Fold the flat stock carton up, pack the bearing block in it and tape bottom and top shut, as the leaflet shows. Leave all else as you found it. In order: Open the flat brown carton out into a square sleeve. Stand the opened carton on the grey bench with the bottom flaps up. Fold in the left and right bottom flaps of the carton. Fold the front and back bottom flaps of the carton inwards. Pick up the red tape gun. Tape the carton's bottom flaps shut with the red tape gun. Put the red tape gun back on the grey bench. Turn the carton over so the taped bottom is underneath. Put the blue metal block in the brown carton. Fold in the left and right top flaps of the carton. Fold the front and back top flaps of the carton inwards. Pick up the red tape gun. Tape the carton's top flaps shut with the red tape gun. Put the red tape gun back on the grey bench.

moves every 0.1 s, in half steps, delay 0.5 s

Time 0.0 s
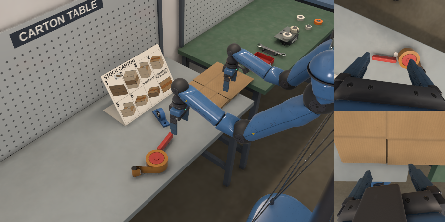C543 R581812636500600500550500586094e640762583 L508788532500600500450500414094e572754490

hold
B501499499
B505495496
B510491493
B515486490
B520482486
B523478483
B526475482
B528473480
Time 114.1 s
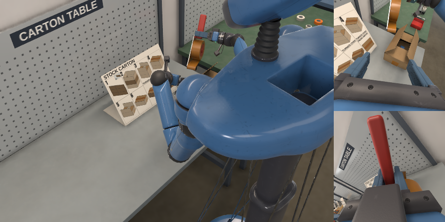C543 R544753685409500541534559574026e604751582 L510762597534558574591500458093e508772492

B517490467
B512493476
B507496485
hold
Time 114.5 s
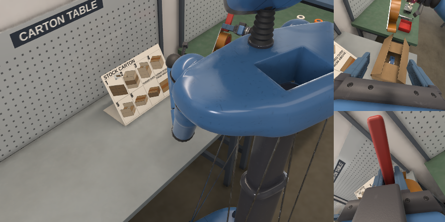C543 R586754703418501558547559566026e623751589 L537762623548558566581500442093e513772517

hold
hold
hold
hold
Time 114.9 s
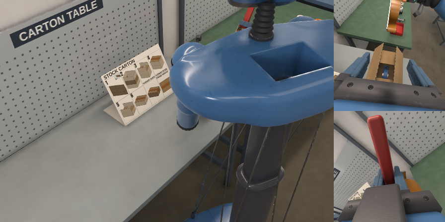C543 R604754708423501564552559562026e632751591 L548762632552558563577500436093e517772528

R501500503499500502500
hold
hold
hold
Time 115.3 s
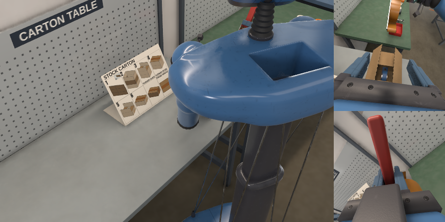C543 R604753707423500564552558562026e632751591 L548762631553557563576500435093e517772528

hold
R499502497 L499504497
R501514498e500518500 L501516498e500518500
R500530500e500536500 L500532500e499534502
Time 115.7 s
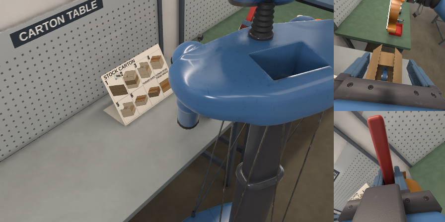C543 R604753708423500564552559562026e632751591 L549762632553558562576500435093e517772528

R500544500e500542500 L500544500e500544500
R500550500e500540500 L500550500e499544496
R501546498e500540500 L501548498e499544496
R501538498e500540500 L499542496e501542498
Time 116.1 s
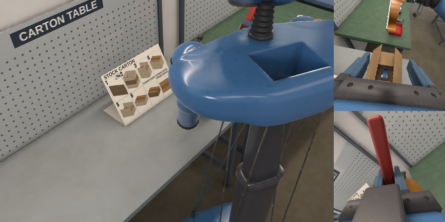C543 R604755707423500564552559562026e632753591 L548764632553557563576500435093e517773527

R499534497e500540500 L499538496e500540500
R499534497e500540500 L501536498e499540502
R501532498e500542500 L500534500e501538503
R501524498e500542500 L500526500e500538506
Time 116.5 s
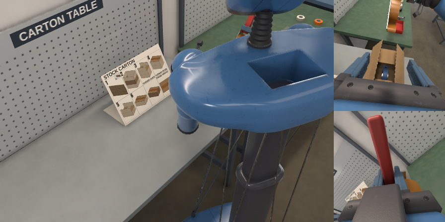C543 R604765707423500564552559562026e632762591 L548773632553558562576500435093e517783527

R501510498 L499510497
L499500497
hold
hold
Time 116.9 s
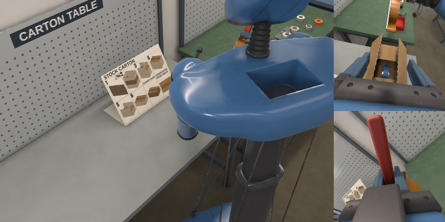C543 R604773707423500564552559562026e632771591 L549782632553557563576500435093e517792527

hold
R496532488490500509500 L504520501
R491564478481502517500 L509542505500502500493
R489568477481502517500 L508552503497502501500
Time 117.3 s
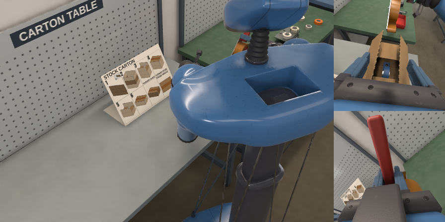C543 R604776707423500564552559562026e632774591 L548784632553557563576500435093e517794528

R489552483485500512500 L503556497497500503473
R492546487489500509500 L504554495491500507500
R493540489491500507500 L504554495485500514475
R493534491491500507500 L504552499476500519500
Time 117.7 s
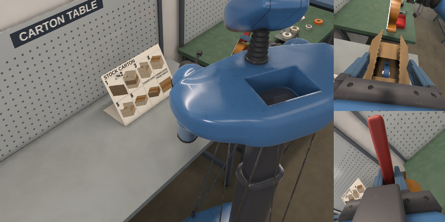C543 R603783705424500565548566557026e631777589 L549789632553558562576500435093e517795526

R491526490 L504548501471500524497
R489516490497500503500 L502544501473500522500
R489506488 L501540498476500519500
R489500488 L501536498485500512500
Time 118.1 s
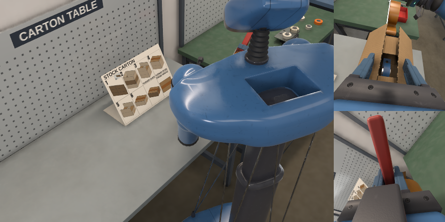C543 R602793702424500565544574552026e630778587 L550799632551563559576500435060e518796525

R488496487 L501532498492500506500
R484492484 L499526497
R486488485 L499526497
R489482490
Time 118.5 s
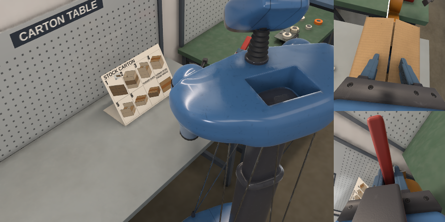C543 R599798700424500565542577549026e629781585 L551808633538581545576501434051e521792533

R489472494 L501526498
R491464497
R491464497
R491466497
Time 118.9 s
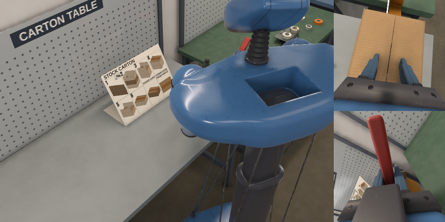C543 R598797697424500566543575550026e627785581 L551809633537582543576500434051e521791534

R491466497494498504500
R489466494497498503500
R486468491499500502500
R484472486503500497500
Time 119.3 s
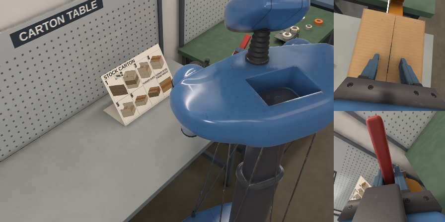C543 R597790696424500565544574551027e627786579 L551809633537582543576500434051e521791534

R483472483509500493500
R479474480512500489500
R477478479515500488500
R477488479517500489500
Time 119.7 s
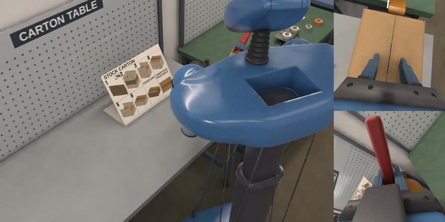C543 R596783695424500565544574551026e626787578 L551809633537582543576500434051e521791534

R477498479515498488500
R475496474513498488500
R471496469513500488500
R467498467512500489500
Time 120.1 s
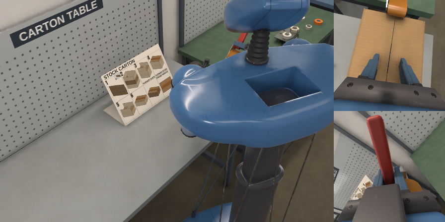C543 R592777690424500565549566557026e624790574 L551809633537582544576500434051e521791534

R463498466512498489500
R462498463512498489500
R461498461512500489500
R458498458512500489500
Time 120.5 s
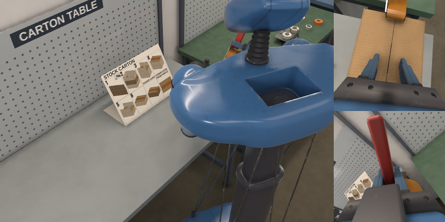C543 R587773685424499565554555563026e622793569 L551809633537582543576500434051e521791534

R454500456512498489500
R454500456510498489500
R456500457510500489500
R459496458515500486500
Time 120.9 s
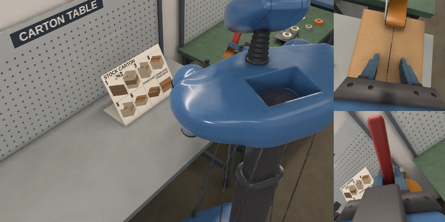C543 R581770677424499565558545568026e620796563 L551809633537582544576500434051e521791534

R463496462515500486500 L499522497497500503503
R473500474510500489500 L493500495498500499500
R483502483508498490500 L485478495502500494507
R487504489507498492500 L465468505506502483500
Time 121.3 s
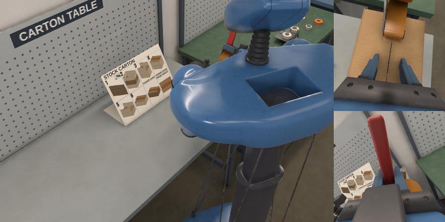C543 R572767667424499565561535571026e617799555 L551809633537582544576500434051e521791534

R488504487507500492500 L445472517505506472505
R488504487507500492500 L429482526506508464500
R490506492 L423490533506510458503
R490506492505500493500 L425494533507510456500
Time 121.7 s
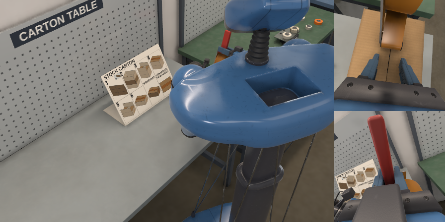C543 R565765659424499565563524574026e615801550 L550807632539581544576499434057e520792533

R491506490506500494500 L433500528507510456500
R488504487507500492500 L459514515506510451500
R483504481507500492500 L485530507508510448500
R480504478510500491500 L497538501506506458500
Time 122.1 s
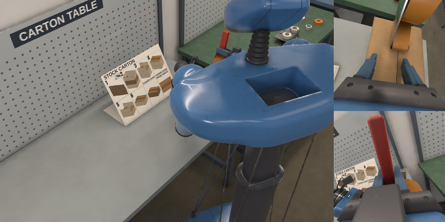C543 R563764657424499565563520575026e615801548 L538803636557569545571486431065e510789536

R480504478510500491500 L500538500505504474504
R480504478510500491500 L503538499502502488500
R480504478510498491500 L502534501
R486506487 L501528498
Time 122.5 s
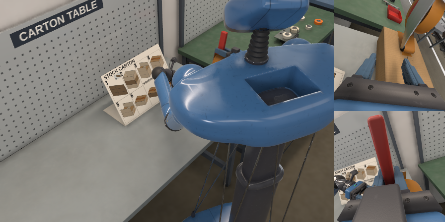C543 R560763653424499565564514575026e614802546 L526806641584536541553464423065e500785541

R496508499501500496500 L503526497499502504496
hold
hold
L503524497497500508506
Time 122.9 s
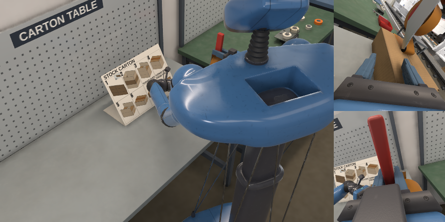C543 R556762649424499565565507576026e614802542 L526812641588523540547459421069e498782544

hold
hold
hold
hold
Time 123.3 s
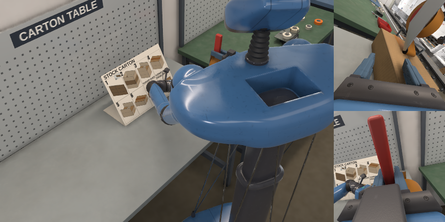C543 R555762647424499565565505576026e614802542 L526812641589521540545458421070e497781545

hold
R483508488507500492500
R467506467513500486500
R459508460513500486500
R459510460513500486500
R461510461513500486500
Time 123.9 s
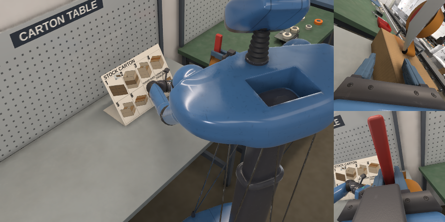C543 R555762647424499565565505576026e614802542 L526812641589521540545457422067e498781544

R461512461513498488500
R460512463511498487500
R460512463512500485500
R459516460513500488500
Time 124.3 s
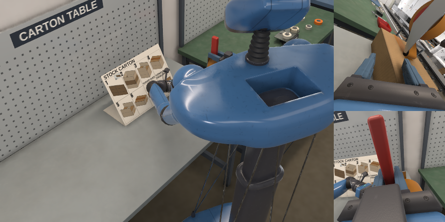C543 R548761638424499565565491575026e614803536 L526812641589521540545457422067e498781544

R459518460513498488500
R461522461511498487500
R460524463510500489500
R460526463508500488500
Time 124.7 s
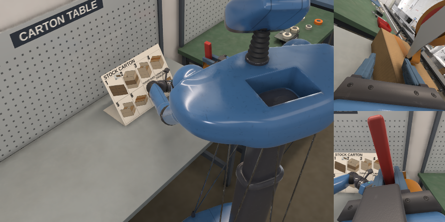C543 R541760630424499565564478574026e614804531 L526812641589521540545457422067e498781544

R459526460508498488500
R459526460508498490500
R460524463508500490500
R460524463508500490500
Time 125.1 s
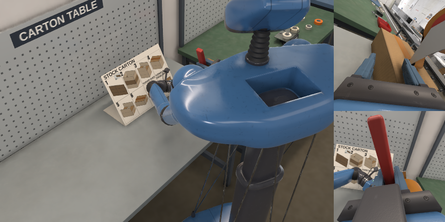C543 R533762620424498565561462570026e616804526 L526812641589521540545457422067e498781544

R460524463508498490500
R464522464507498492500
R465520467505500493500
R468520470505500493500
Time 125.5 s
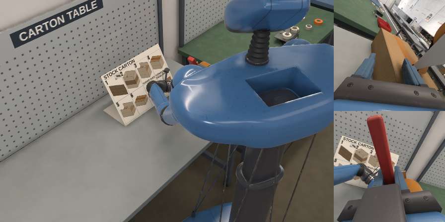C543 R525764611424499565556448564026e619804524 L526812641589521540545457422067e498781544

R471520475504500495500
R472518476504498495500
R472518476504498495500
R476514479504500495500
